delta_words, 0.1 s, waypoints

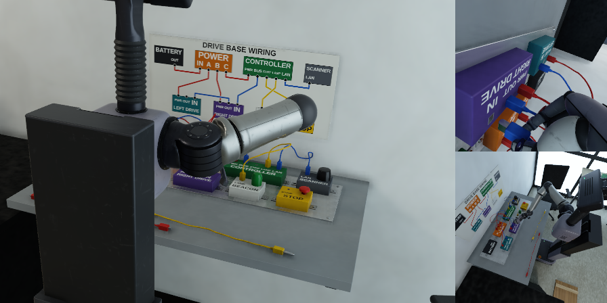R -19 647 1471, 28 53 80, -95 0 33, 3, tips 14 28 104, 13 49 105, 5 38 53, -9 36 47. Base. Camera 735, 2 38 92, 100 -5 0

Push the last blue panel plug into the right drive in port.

R left 1 down 2 away 1 close 3t502524490i505476488m500500500r500500500 B500500500
